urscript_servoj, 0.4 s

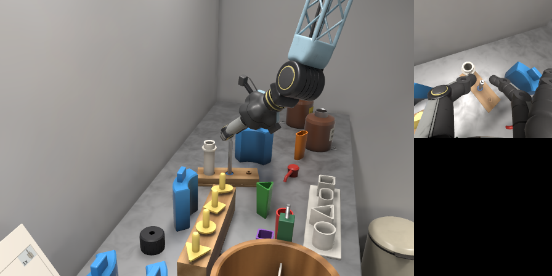R joints 22 48 17 121 47 -44 60, 743 -202 165, 55 -47 -69, -61 -79 6, 27, tips 0 -27 176, 30 123 158, 0 24 179, -30 123 158. Torso joints 642. Base. Camera 707 830 623, 10 -90 -42, -99 -11 1
servoj([0.3903, 0.8383, 0.3013, 2.1056, 0.8163, -0.7734, 1.0546])
rq_move(210)
set_thumb([0.000, -0.027, 0.176])
set_index([0.030, 0.123, 0.158])
set_middle([0.000, 0.024, 0.179])
set_ring([-0.030, 0.123, 0.158])
set_torso([0.642])
set_base([0.000, 0.000, 0.0000])

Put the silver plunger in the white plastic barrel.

servoj([0.3887, 0.8952, 0.2999, 2.0913, 0.7785, -0.8084, 1.0891])
rq_move(233)
set_thumb([0.000, -0.019, 0.174])
set_index([0.030, 0.123, 0.159])
set_middle([0.000, 0.012, 0.175])
set_ring([-0.030, 0.123, 0.159])
